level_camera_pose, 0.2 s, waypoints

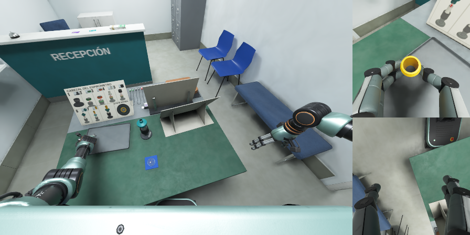R 447 546 253, 0 100 0, -100 0 0, 126, tips 0 -75 146, 12 74 147, -12 74 147. L -642 797 405, -59 71 39, 56 0 83, 24, tips 0 20 144, 12 -21 146, -12 -20 146. Base. Head 0 52. Camera 834, 0 79 61, 100 0 0
R612637313500600500400500500126t500500500i500500500m500500500 L340699351441571539556500583024t500500500i500500500m500500500 B500500500 E500500

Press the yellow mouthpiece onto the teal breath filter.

L340696351441571539556500583010t500477490i500518494m500518494 E499499
